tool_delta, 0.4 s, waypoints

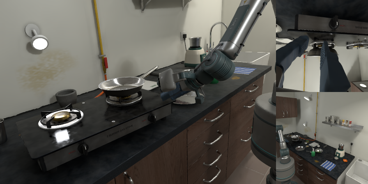R 83 290 768, -63 56 54, -75 -26 -61, 36. Base. Camera 435, -3 32 95, 100 9 0

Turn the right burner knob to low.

R574530514492454476500 B500500500
